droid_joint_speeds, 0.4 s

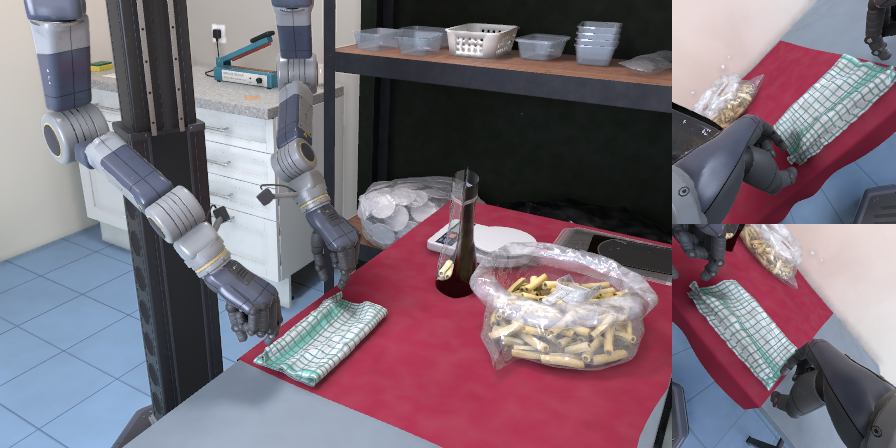R joints 22 -10 -33 81 19 -42 -42, 378 -50 50, 0 0 -100, 76 65 0, 16, tips 15 25 124, 16 68 125, 6 44 74, -10 40 66, -21 39 59. L joints -35 -30 1 94 -38 -44 71, 289 163 50, 0 0 -100, -97 -23 0, 16, tips 15 -25 124, 15 -69 125, 6 -44 74, -10 -40 66, -21 -39 59. Torso joints 749. Camera 1151 -440 624, -75 53 -40, 58 82 1

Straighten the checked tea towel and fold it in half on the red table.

[0.01, -0.14, 0.11, 0.61, -0.11, -0.51, 0.05, 0.72, 0.000, -0.012, 0.000, 0.000, 0.012, 0.000, 0.000, 0.000, 0.000, 0.000, 0.000, 0.000, 0.000, 0.000, 0.000, -0.07, -0.28, 0.01, 0.63, 0.19, -0.32, -0.23, 0.72, 0.000, 0.013, 0.000, 0.000, -0.013, 0.000, 0.000, 0.000, 0.000, 0.000, 0.000, 0.000, 0.000, 0.000, 0.000, 0.001]
